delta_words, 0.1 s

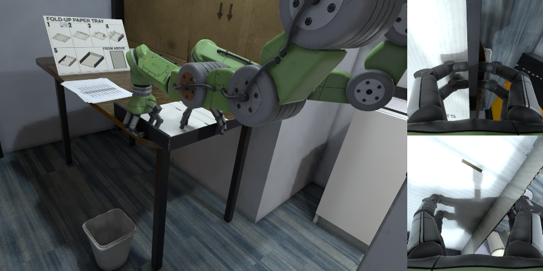R 46 410 898, 10 99 -3, 95 -10 -30, 126, tips 18 -74 147, 18 74 146, -18 74 147, -18 -74 147. L -157 437 837, 3 100 3, -71 4 -70, 10, tips 19 10 126, 18 -17 126, -18 -17 126, -18 10 126. Base. Camera 1182, 5 44 89, 99 -12 0

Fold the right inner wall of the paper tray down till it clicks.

R right 6 down 14 near 2 tipnear 2 ccw 1 tipright 4 close 9t498506503i500492503m500499500r500517505 L left 1 up 1 tipaway 2 tipright 2 close 10t500494496i500515492m500515492r500483488 B500500500
